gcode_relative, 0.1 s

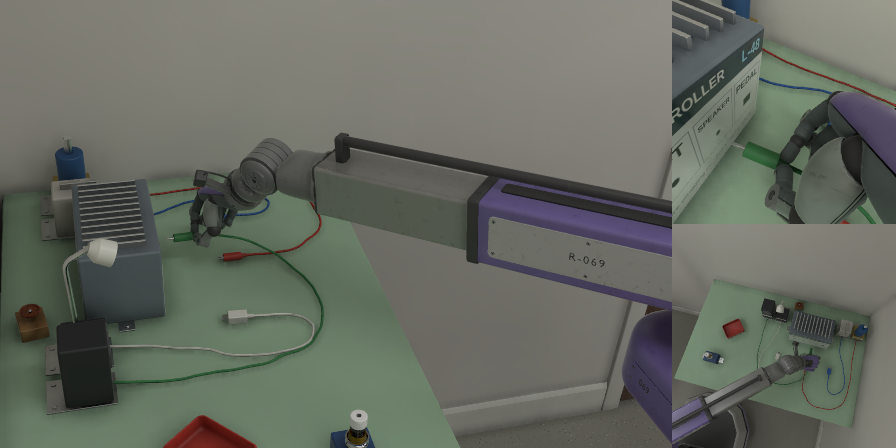R 602 -619 44, 41 7 -91, 0 -100 -8, 0, tips 17 38 103, 20 55 103, 7 33 74, -8 29 67, -17 31 60. Base. Camera 831 655 961, -29 -77 -56, -95 32 5

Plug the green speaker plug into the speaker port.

G91 G1 X3.2 Y0.0 Z0.3 A0.1 B0.8 C-1.2 S0.0
